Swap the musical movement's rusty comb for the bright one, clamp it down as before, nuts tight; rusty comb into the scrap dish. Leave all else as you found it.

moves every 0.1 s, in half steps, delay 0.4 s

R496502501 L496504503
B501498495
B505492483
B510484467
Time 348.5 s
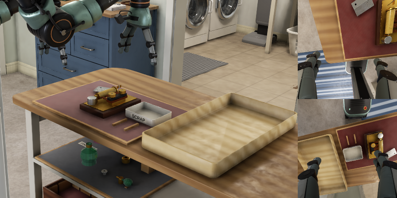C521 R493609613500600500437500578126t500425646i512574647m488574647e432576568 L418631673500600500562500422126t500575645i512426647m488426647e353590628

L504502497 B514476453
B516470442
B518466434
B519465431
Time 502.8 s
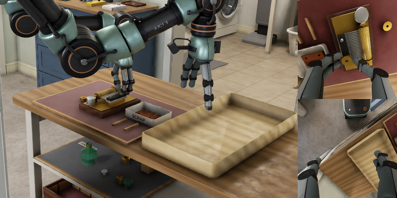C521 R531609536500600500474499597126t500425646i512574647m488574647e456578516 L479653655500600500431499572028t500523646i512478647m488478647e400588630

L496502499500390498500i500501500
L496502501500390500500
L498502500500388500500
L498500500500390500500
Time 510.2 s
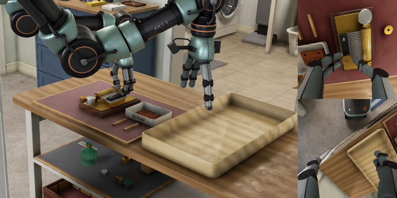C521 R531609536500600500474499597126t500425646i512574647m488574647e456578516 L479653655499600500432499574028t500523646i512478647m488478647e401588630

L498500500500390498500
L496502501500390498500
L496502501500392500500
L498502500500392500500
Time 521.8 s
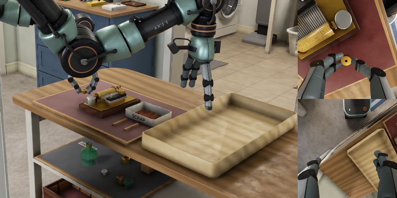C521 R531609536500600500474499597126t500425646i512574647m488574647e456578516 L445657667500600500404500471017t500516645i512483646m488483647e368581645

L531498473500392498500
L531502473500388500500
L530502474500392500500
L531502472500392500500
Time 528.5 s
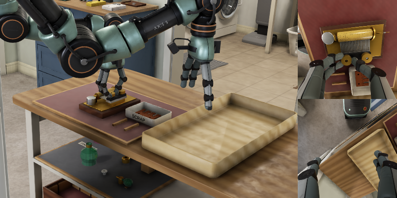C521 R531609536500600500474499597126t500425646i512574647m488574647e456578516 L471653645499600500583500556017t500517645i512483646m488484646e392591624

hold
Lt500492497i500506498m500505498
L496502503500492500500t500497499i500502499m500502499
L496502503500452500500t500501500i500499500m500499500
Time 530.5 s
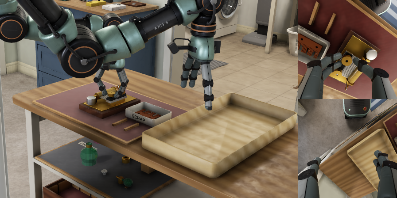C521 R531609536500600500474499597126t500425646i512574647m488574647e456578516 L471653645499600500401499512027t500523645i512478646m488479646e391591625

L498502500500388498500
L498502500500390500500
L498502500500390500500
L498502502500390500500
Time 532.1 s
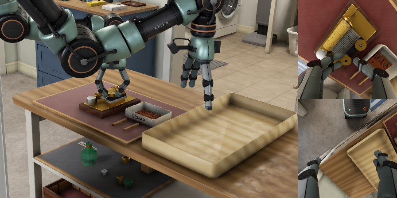C521 R531609536500600500474499597126t500425646i512574647m488574647e456578516 L472653645500600500600500499027t500523645i512478646m488478646e392591624

hold
L494502503t500495500
Lt500495500i500499500m500504500
L496502503500502500500t500499500m500504500
L496502503500510500500t500498499i500502500m500501500
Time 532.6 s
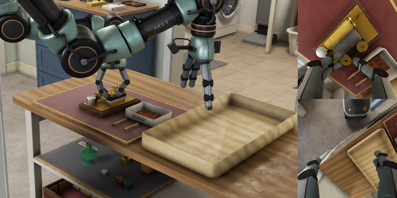C521 R531609536500600500474499597126t500425646i512574647m488574647e456578516 L472653645500600500600500503024t500521645i512479646m488480646e392591624

L496502501500546500500t500494498i500505499m500504499
L496502501500586500500
L494502501500608500500m500503499
L494502501500610498500t500494498i500504499m500504499
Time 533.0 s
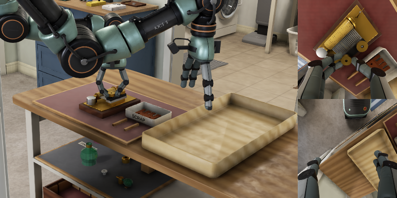C521 R531609536500600500474499597126t500425646i512574647m488574647e456578516 L472653645499600500600501501020t500518646i512479646m488482647e392591624

L494502501500610498500t500493497i500505498m500504498
L494502503500608500500
L496502503500610500500t500492497i500506498m500506498
L496502503500610500500i500506499m500505499
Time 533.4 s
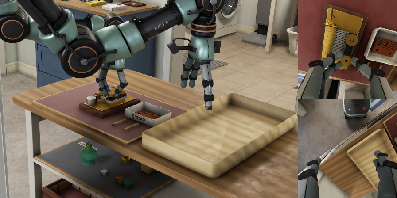C521 R531609536500600500474499597126t500425646i512574647m488574647e456578516 L471653644500600500574500433018t500517646i512481646m488483647e391591624

L496502503500610500500t500491497m500506498
L496502503498610500500t500490496i500507498m500507498
L496502503498612500500t500489496i500508498m500508498
L496502503500610500500
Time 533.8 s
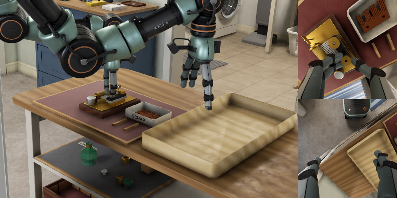C521 R531609536500600500474499597126t500425646i512574647m488574647e456578516 L471653644500600501512501401018t500517645i512482646m488483646e391591624

L496502503500610500500
L496502503498610500500m500507497
L498502502498610500500
L498502502498608500500
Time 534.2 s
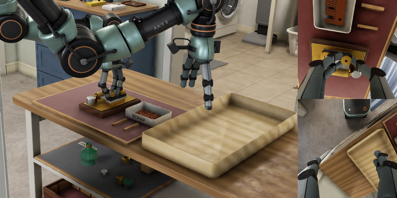C521 R531609536500600500474499597126t500425646i512574647m488574647e456578516 L470653645499600500434500425017t500517645i512482646m488483646e391591624

L498502502500612500500
L498502502500610500500
L498502500498612500500
L498502500498612500500
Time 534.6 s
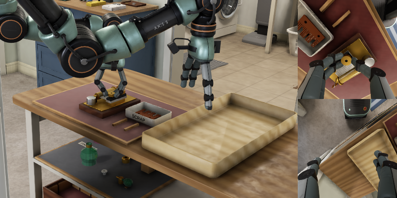C521 R531609536500600500474500597126t500425646i512574647m488574647e456578516 L470653645499600500400499498017t500517645i512482646m488484646e391591624

L498502500498610500500
L498502500500612500500
L498502500500610500500
L496502501498610500500
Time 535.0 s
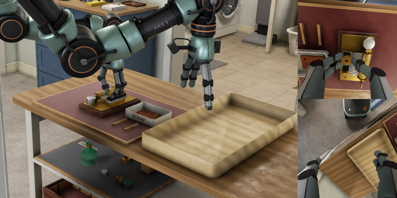C521 R531609536500600500474499597126t500425646i512574647m488574647e456578516 L471653646499600500431499572017t500517645i512482646m488484646e391591625

L496502501498608500500
L496502501500612500500
L496502501500612500500
L496502501500602500500t500492497i500505498m500504499
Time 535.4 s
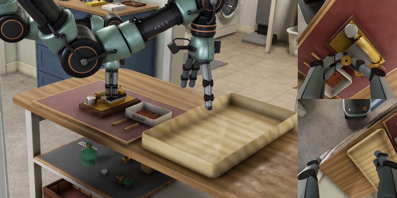C521 R531609536500600500474499597126t500425646i512574647m488574647e456578516 L471653646500600500516500599017t500517645i512482646m488484646e392591625

L496502501500564500500
L496502501500522500500
hold
hold
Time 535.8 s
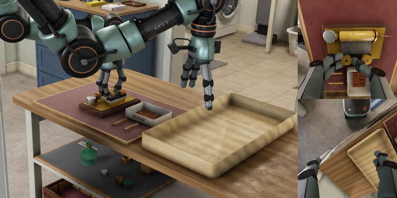C521 R531609536500600500474499597126t500425646i512574647m488574647e456578516 L471653645500600500583500555017t500517645i512482646m488484646e392591624

L494500503t500494498i500504499m500503499
L494500503500492500500t500498500i500501500m500501500
L494500503500454500500t500501500i500499500m500499500
L494500503500412498500t500502500i500498500m500498500
L494502503500392498500t500503500i500496500m500497500
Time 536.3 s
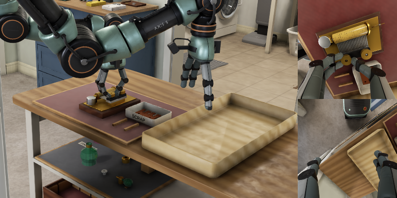C521 R531609536500600500474499597126t500425646i512574647m488574647e456578516 L472653645499600501588500547017t500517645i512482646m488483646e392591624

L495502505500390500500m500497500
L494502503500388500500t500502499i500499500
L494502503500390500500t500502499
L494502503500390500500m500499500
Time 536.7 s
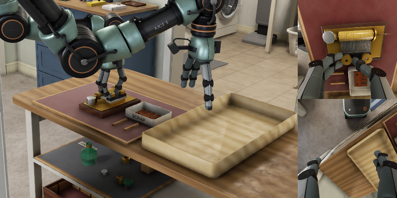C521 R531609536500600500474499597126t500425646i512574647m488574647e456578516 L471653645500600500567500574021t500519646i512481646m488482646e391591624

L494500503500388500500
L494500501500390498500i500499500m500499500
L494502501502388498500
L496502501500388500500
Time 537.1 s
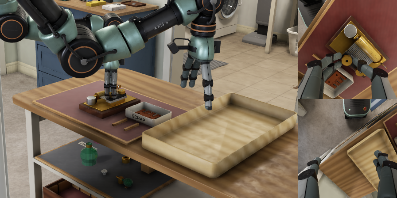C521 R531609536500600500474499597126t500425646i512574647m488574647e456578516 L471653645499600500492500600026t500522645i512478646m488479646e391591625

L496502499500390500500
L496502501500388500500
L496502501500390500500
L496502501500388500500
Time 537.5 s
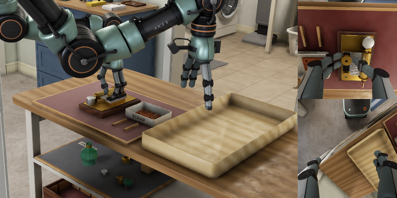C521 R531609536500600500474499597126t500425646i512574647m488574647e456578516 L470653645500600500415500552028t500523645i512478647m488478647e391591625

L498502500500390498500
L498502500502390498500
L498502500502388500500
L498502500500388500500
